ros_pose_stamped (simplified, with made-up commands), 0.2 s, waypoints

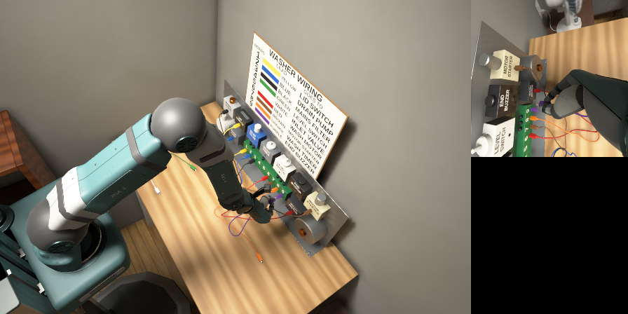R 591 -173 201, 85 24 -46, -21 -66 -72, 0, tips 16 37 124, 16 58 125, 7 45 63. Base. Camera 110 -425 1134, 44 40 -80, 73 -68 7
pose: {position: {x: 0.5911, y: -0.1731, z: 0.2014}, orientation: {x: -0.807, y: 0.285, z: -0.422, w: 0.298}}
gripper: {position: 0.0000}
thumb: {thumb_x: 0.0160, thumb_y: 0.0374, thumb_z: 0.1241}
index: {index_x: 0.0158, index_y: 0.0580, index_z: 0.1252}
middle: {middle_x: 0.0066, middle_y: 0.0445, middle_z: 0.0630}
base: {forward: 0.0000, left: 0.0000, turn_left: 0.000}

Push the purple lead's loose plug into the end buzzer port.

pose: {position: {x: 0.6233, y: -0.1841, z: 0.1933}, orientation: {x: -0.807, y: 0.285, z: -0.422, w: 0.298}}
thumb: {thumb_x: 0.0183, thumb_y: 0.0614, thumb_z: 0.1136}
index: {index_x: 0.0208, index_y: 0.0336, index_z: 0.1141}
middle: {middle_x: 0.0066, middle_y: 0.0445, middle_z: 0.0629}
